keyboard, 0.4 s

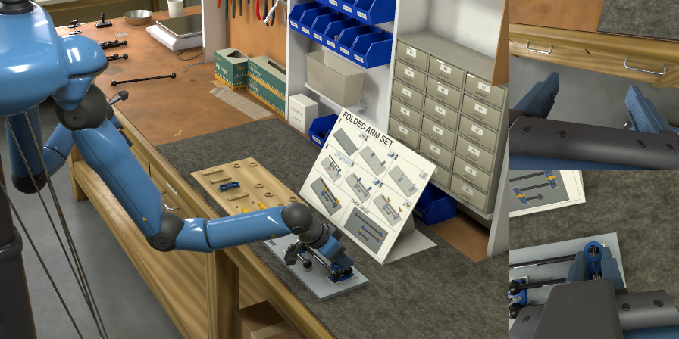R 224 1122 1549, 56 76 31, 49 0 -87, 23. L -443 1091 2211, 27 81 52, 52 33 -78, 94. Base. Camera 1192, 0 48 87, 100 0 0

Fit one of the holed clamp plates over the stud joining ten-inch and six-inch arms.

R> f2 x23
